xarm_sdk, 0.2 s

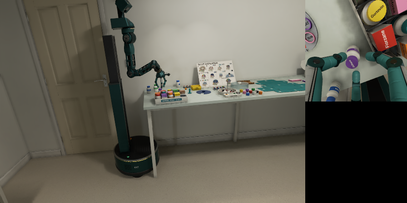R 348 -73 966, -1 -1 -100, -87 -50 1, 47, tips 0 -31 153, 27 16 153, -27 16 153. Base. Camera 169 -1840 1396, 4 95 -31, 99 -7 -9
arm.set_servo_cartesian([347.9, -73.4, 965.6, 179.5, -0.2, -60.1])
arm.set_gripper_position(268)
arm.move_thumb(0.0, -31.3, 152.6)
arm.move_index(27.5, 15.9, 153.0)
arm.move_middle(-27.5, 15.9, 152.7)
base.move(0.0, 0.0, 0.0)

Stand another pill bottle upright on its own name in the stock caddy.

arm.set_servo_cartesian([339.1, -53.0, 964.8, 180.0, -0.1, -62.2])
arm.set_gripper_position(269)
arm.move_thumb(0.0, -31.4, 152.5)
arm.move_index(27.6, 16.0, 152.9)
arm.move_middle(-27.3, 15.9, 152.9)
